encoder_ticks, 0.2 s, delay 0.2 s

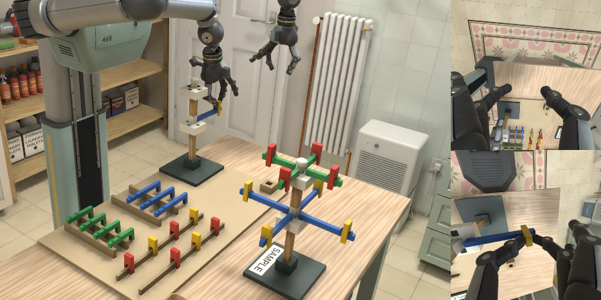R joints 106 -3 -99 102 -65 10 108, 389 163 218, 0 21 -98, 0 98 21, 9, tips 0 -9 141, 23 78 145, 0 17 147, -23 77 145. L joints 145 56 -144 107 -78 25 -49, 478 403 295, -1 -1 -100, 100 1 -1, 49, tips 0 35 145, 23 -101 131, 0 -32 147, -23 -101 131. Torso joints 820. Base. Camera 1214 -1026 795, -49 74 -46, 82 57 6
3251,2010,926,3209,1303,2159,3278,9,0,-9,141,23,78,145,0,17,147,-23,77,145,3696,2685,415,3270,1163,2333,1486,49,0,35,145,23,-101,131,0,-32,147,-23,-101,131,820,0,0,2048

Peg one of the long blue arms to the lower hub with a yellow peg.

3251,2009,926,3208,1303,2159,3278,32,0,-28,144,23,92,138,0,27,147,-23,92,137,3697,2685,415,3270,1163,2333,1486,41,0,30,145,23,-102,130,0,-28,147,-23,-102,130,820,0,0,2048
